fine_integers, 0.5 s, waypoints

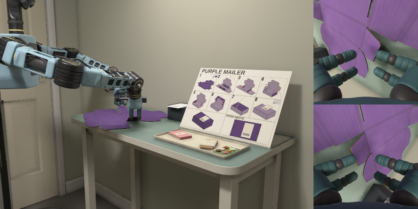R 578 -98 839, 15 58 -80, 19 78 60, 30, tips 19 -23 108, 19 23 109, -19 23 109, -19 -23 109. L 561 191 839, 22 -56 -80, -29 75 -60, 30, tips 19 23 108, 19 -23 109, -19 -23 109, -19 23 109. Base. Camera 345 -1423 1126, 24 95 -17, 97 -25 0
57825,-9775,83924,3553,28842,9578,2997,1858,-2315,10775,1857,2302,10871,-1857,2302,10871,-1857,-2302,10871,56101,19056,83888,-5248,28279,-9380,2985,1857,2336,10797,1857,-2269,10908,-1857,-2272,10909,-1857,2269,10910,0,0,0

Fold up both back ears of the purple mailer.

57601,-4270,87021,3678,28581,10088,2739,1857,-2145,10918,1857,2328,10883,-1857,2328,10883,-1857,-2327,10883,56534,13626,86984,-5303,28038,-9849,2638,1856,2025,10916,1857,-2327,10977,-1857,-2328,10976,-1857,2324,10978,-6,-9,-2
